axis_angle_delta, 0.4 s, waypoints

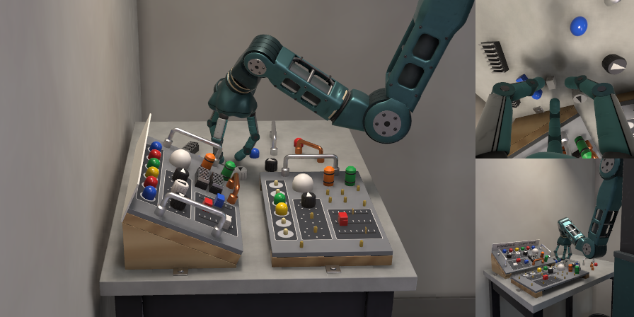R 509 60 899, 12 6 -99, -85 53 -7, 38, tips 0 -27 152, 23 14 153, -24 14 153. Base. Camera -84 1463 1546, 34 -85 -40, -93 -38 1

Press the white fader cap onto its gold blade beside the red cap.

position: 0.3 0.1 0.5; rotation: -0.25 0.37 0.89 14.4; gripper: 3.8; thumb: 0.0 0.0 0.0; index: 0.0 -0.1 -0.1; middle: 0.0 0.0 0.0
base: 0.0 0.0 0.0
